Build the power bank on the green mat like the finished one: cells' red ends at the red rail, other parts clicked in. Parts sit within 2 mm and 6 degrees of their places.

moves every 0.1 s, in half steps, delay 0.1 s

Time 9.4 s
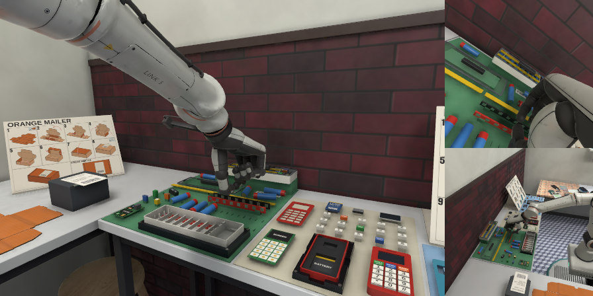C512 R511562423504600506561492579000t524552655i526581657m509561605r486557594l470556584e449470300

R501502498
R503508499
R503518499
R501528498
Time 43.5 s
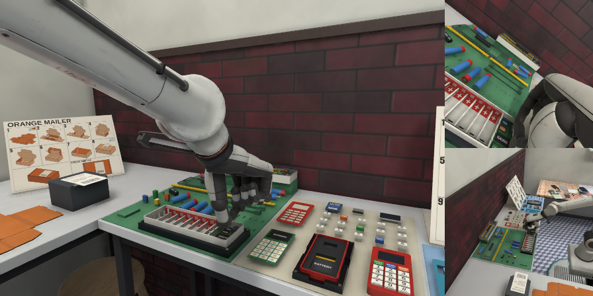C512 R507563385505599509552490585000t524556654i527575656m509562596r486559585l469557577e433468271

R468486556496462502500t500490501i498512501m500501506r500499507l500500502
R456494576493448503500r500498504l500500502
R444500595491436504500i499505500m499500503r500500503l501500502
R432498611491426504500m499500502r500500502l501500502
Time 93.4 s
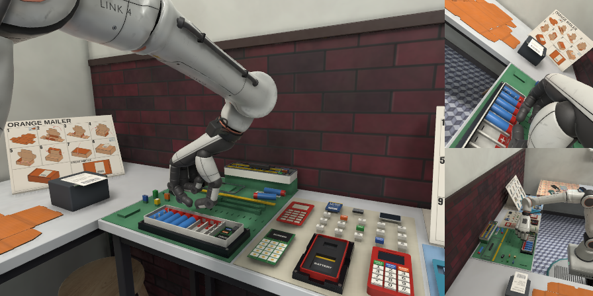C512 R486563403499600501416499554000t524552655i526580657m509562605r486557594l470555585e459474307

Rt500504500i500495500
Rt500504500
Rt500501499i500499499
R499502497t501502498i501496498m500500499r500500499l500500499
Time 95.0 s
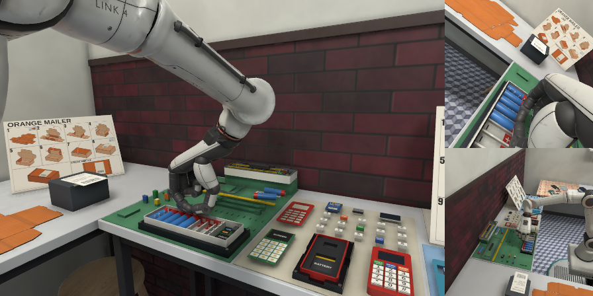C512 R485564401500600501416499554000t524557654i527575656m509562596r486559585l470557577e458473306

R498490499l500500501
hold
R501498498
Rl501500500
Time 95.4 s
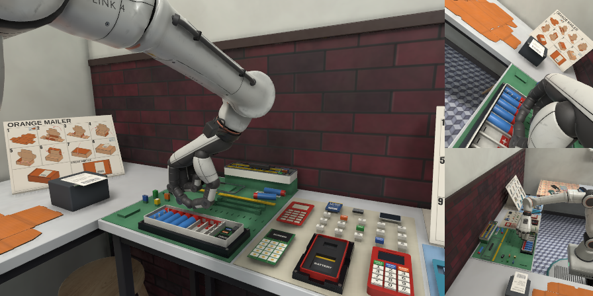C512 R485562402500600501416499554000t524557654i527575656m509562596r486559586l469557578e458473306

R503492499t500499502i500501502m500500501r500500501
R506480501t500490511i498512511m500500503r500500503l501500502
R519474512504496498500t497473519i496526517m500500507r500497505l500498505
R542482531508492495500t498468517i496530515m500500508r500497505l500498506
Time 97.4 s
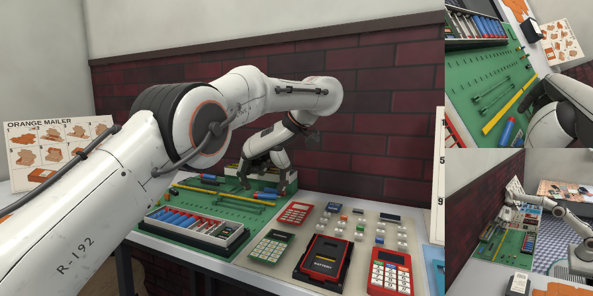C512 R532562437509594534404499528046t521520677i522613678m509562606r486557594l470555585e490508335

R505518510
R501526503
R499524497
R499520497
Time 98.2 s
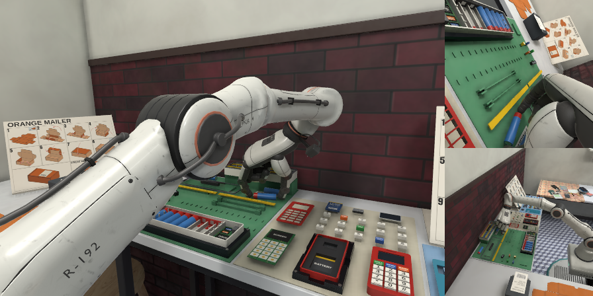C512 R532569438509594534404500527043t521522674i522609673m509562606r486557594l470555585e491511337

Rt500502497i500496491
Rt500495506i500499501
Rt500499507i500497503m500500498r500500498l501501498
Rt501507503i501491498m500499495r500500496l501501496
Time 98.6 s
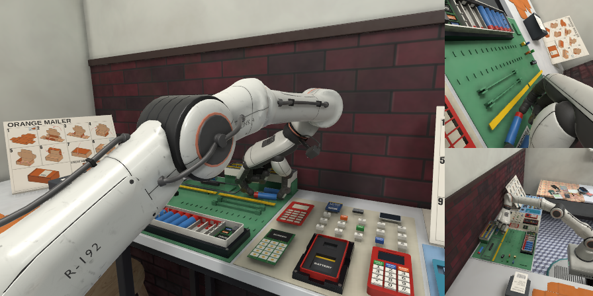C512 R532569438509594534404499527042t521521674i521607669m509562606r486557594l470555585e491511337

Rt501511499i502488490r500500496
Rt501511498i502491491m500500495r500500496l501501496
Ri501494495m500500495r500500496l501501496
Rm500500496r499500496
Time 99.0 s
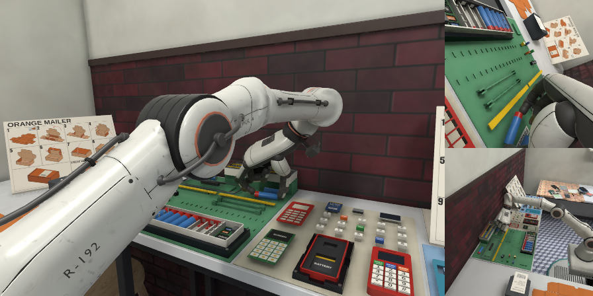C512 R532569438509594534404500527038t521522675i522603662m509562598r486557588l471557579e490511337

Rm500500496r499501496l500501497
Ri501495499m500500496r500501496l500500497
R498500499m500500496r500501496l500501497
R496490500m500501496r500501497l500501497
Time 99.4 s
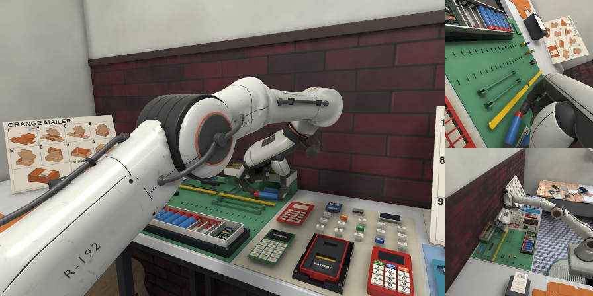C512 R533569438509594534404500527039t521522675i523603662m509562593r486558583l470558575e491511337

R491478499
R472472499m500502498r499502498l500501499
R450476502
R420484505
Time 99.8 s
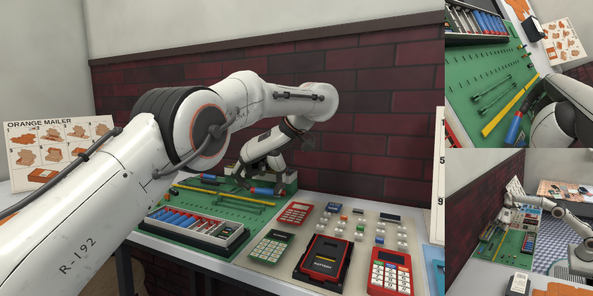C512 R526564439509594534404499527039t522523675i522603662m509564589r486559580l469559573e487505335

R396494504t502510499r500502499
R382496505
R375496505
R380496504
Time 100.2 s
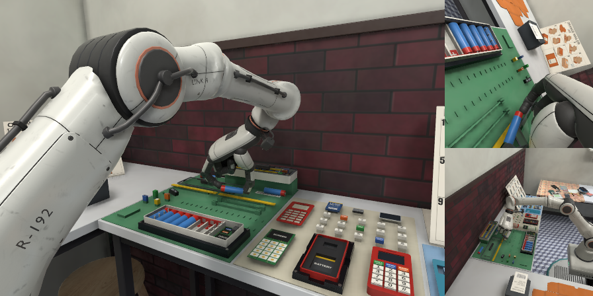C512 R502564441509594534404500527039t522523675i522603662m509564589r486561579l469559573e472491330

R389498505
R412506505
R435514502
R465518500
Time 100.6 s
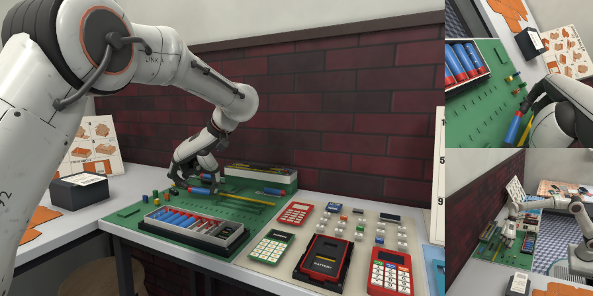C512 R482566442510594533404500527039t523523675i522604662m509564589r486561579l469559573e463484326

R487516499t502509499i500495499
R499512497t500503500i500498500
Rt500500501i500500501
Rt499499503i500501503
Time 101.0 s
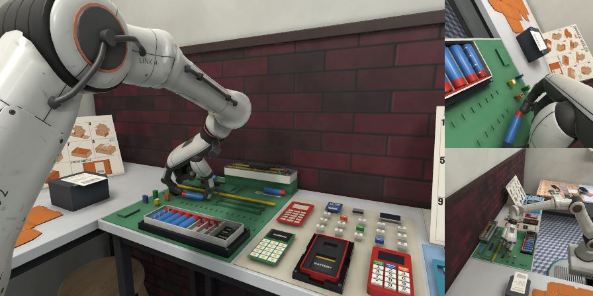C512 R480568442509594533404500527040t523523675i522605663m509564589r486561579l469559573e463484327

Rt498501503i500501504
R501500498t494498503i500501505
Rt496489500i500499500m500498512r500497510l501497509
Rt500490498i500495497m500498515r500496513l501496511
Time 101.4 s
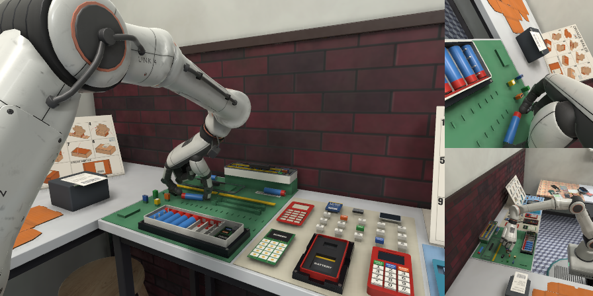C512 R480568442509594533404500527043t519520679i522607667m509563593r486560582l469558575e463484326

Rt503497498i500494501m500499507r500498506l501498505
Rt503497498i499505506m499500505r500500503l500500502
Rt498506499i500512513r500500503l500500503
Rt502504500i501508510r500500503l500500503
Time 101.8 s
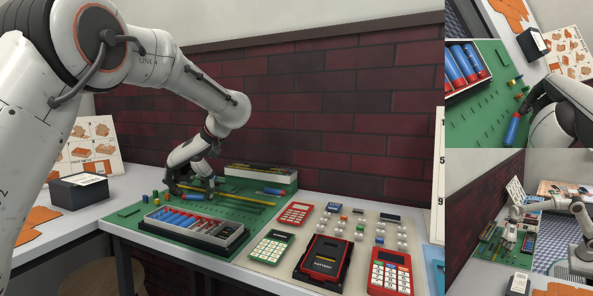C512 R480569442509594533404499527049t521516676i521611674m508561604r486557592l469556583e463484327

R501490498500502500500i501502504r500500502l501500502
R500480500500504500500t502501500i500499498
R500476500497516501500t500505493i500493487
R500480500493532503500t500510484i501489478
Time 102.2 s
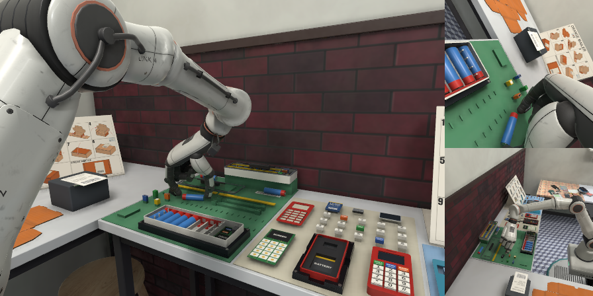C512 R480566442509594533404499530045t522520676i522611676m508561605r486557593l470556585e462484326

R499488502490550505500t500508484i502490483
R500494504489562507500t500502492i502490492
R501496503490566508500t501505493i502490499
R502498501490568508500t501511495i501489500
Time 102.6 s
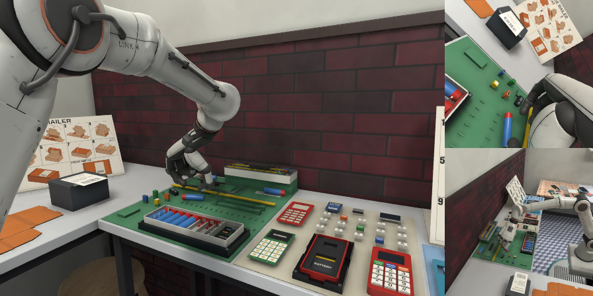C512 R481565442515597517428499569026t523530659i524594656m508561605r486557594l470556585e457479320

R502496501492566509500t501511496i500495500
R503496502495566511500t501507499i500496500
R502498501498562511500t501506500
R503496499498558511500t500497499i500498499
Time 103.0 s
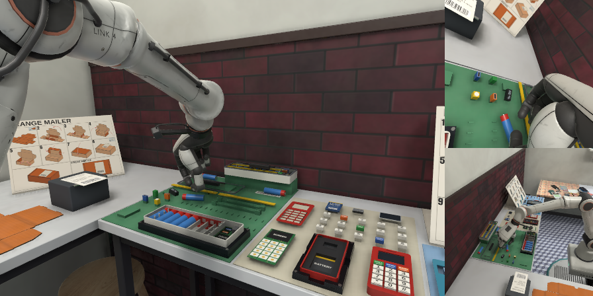C512 R481565442512599505464499593012t524542655i525589657m508561605r486557594l470556585e454477317

R503496499498556511500t500500498i501495498m500501498r500500498l500500498
R503498499499556509500t500502500i500498500m500501501r500499500l500499500
R503500499501554510500t500506501r500500501l500500501
R501502498502544508500t500502500i500499500m500500501r500500501l500500501
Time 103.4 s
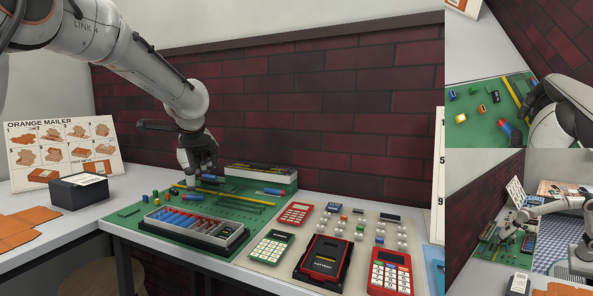C512 R481565443502600500512500599008t524544655i525586657m509562605r486557593l470555585e450475314

R502510497501532506500t501504499i501496498m500500497r500501497l500501497
R499510497502518501500t500500499i500499500m500500501r499500500l500500499
R499506497t500501501i499501501m500500502r500500501l501500501
Rt500500501i499502501
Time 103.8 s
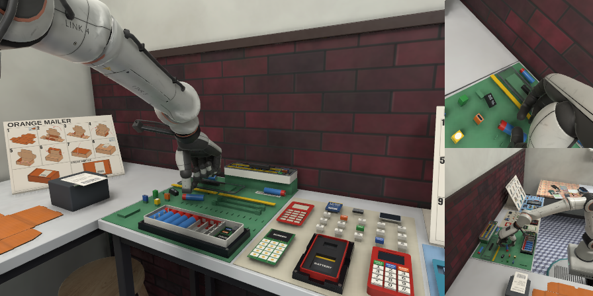C512 R481567443499600501527499596006t524546654i525586657m509561605r486557593l470555584e449475314

hold
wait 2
R502508492497494501500
R503520488497490501500
R504526490500492500500
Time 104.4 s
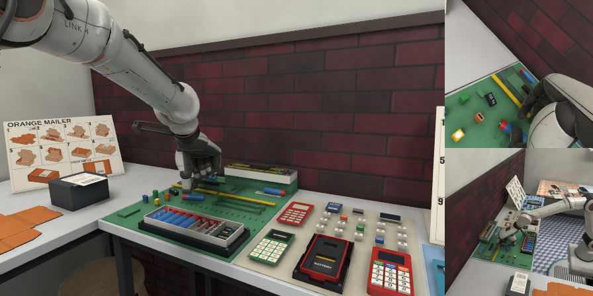C512 R482569442500600500524500597006t525547655i525587657m509561605r486557594l470556585e450475314

R500522496
R499512497
hold
hold
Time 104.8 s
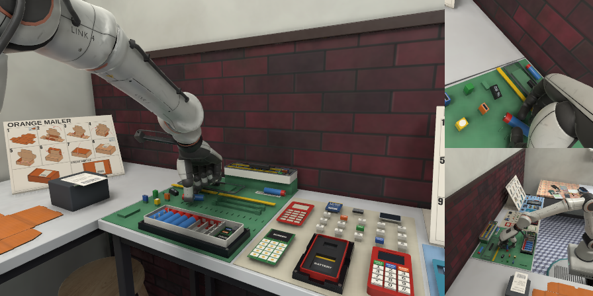C512 R482573441500600500522500598006t525547655i525587657m509561605r486557594l470556585e450475315

Rt500503500i501497500
Rt500506500i501494500
hold
Rt500499500i500499499
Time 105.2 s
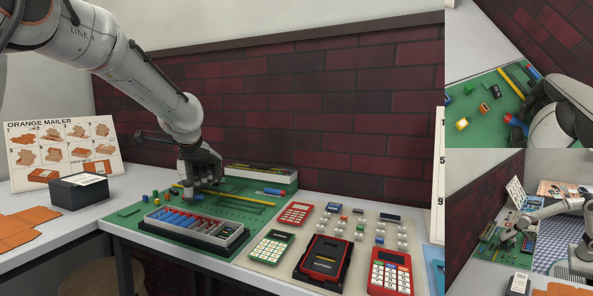C512 R482573441500600500522500598001t524550655i526583658m509561605r486557594l470556585e450475315

Rt500502498i500497498m500500499r500500499l500500499
Rt501505497i501494497m500500496r500500496l500500496
Rt501507496i501493496m500499495l501500496
Rm500500495r500500496l501501496
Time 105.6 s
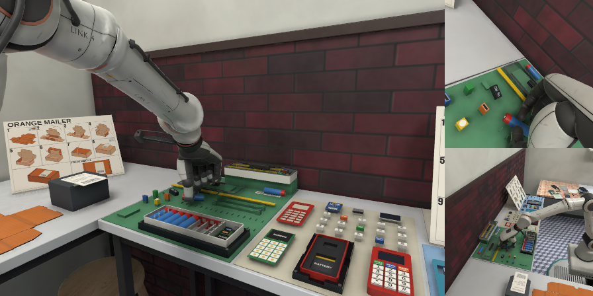C512 R482573441500600500522500598002t525549655i526583657m509561602r486557590l470556581e450475315

Rt501508497i501492497m500500495r500500496l501501496
Ri501493497m500500496r500500496
Rm500500496r500501496l500501497
R501496498t501509496m500500496r499501496l500501497
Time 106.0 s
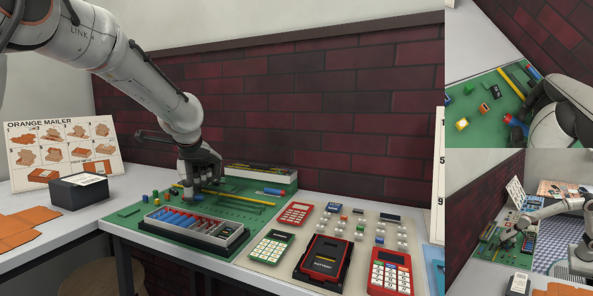C512 R482573441500600500522500598002t525549655i525582657m509561596r486558585l470557577e450475315

R502482497m500500496r499501496l500501497
R501466494500504500500m500501496r500501496l500501497
R503450483499516502500
R503444472498530503500m500502498r500502498l500501498
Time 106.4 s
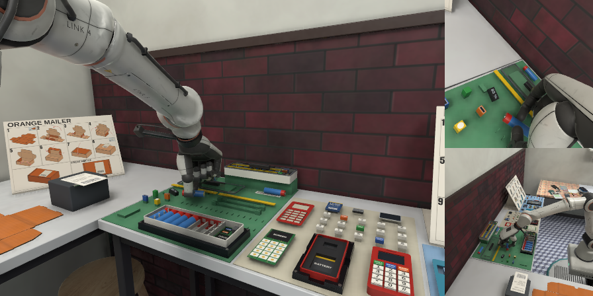C512 R482567440499600500527501596002t525549655i525582657m509562591r486559581l469558573e449474312

R504460460498542503500
R504482451496552502500
R506494445495558504500m500501499r499502499
R506496440495564504500
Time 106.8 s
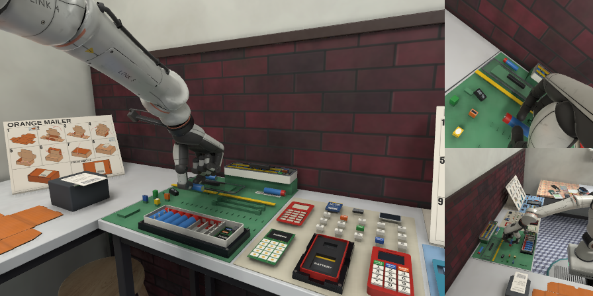C512 R483561430495600500560503580003t525549655i525583657m509564589r486561579l469559572e445471304

R508498434497570505500
R507500431497572505500
R508500430497574505500
R507500427498576508500
